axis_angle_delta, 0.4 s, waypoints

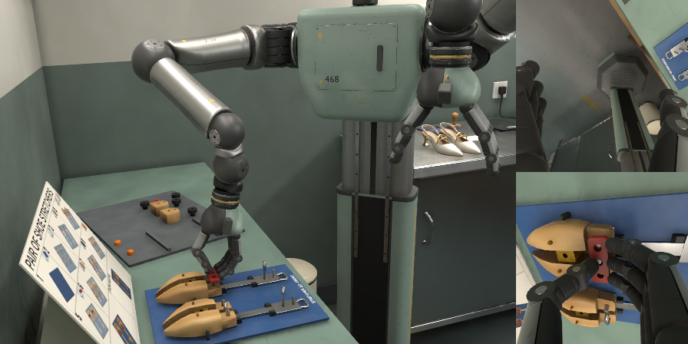R 486 -206 914, 16 -15 -98, -68 70 -22, 8, tips 0 -13 143, 23 13 146, 0 13 146, -23 13 146. L 498 256 1207, 0 0 -100, 0 -100 0, 126, tips 0 76 145, 23 -74 147, 0 -74 147, -23 -74 147. Base. Camera 1325 354 1429, -85 -45 -29, -45 89 -4

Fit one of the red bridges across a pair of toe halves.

right position: 0.0 0.0 -0.4; rotation: 0.35 0.79 0.50 0.2; gripper: 0.0; thumb: 0.0 2.4 -1.5; index: 0.0 -1.0 -0.3; middle: 0.0 -0.9 -0.3; ring: 0.0 -1.2 -0.5
left position: 0.0 0.0 0.0; rotation: 0.46 -0.89 -0.08 0.1
base: 0.0 0.0 0.0
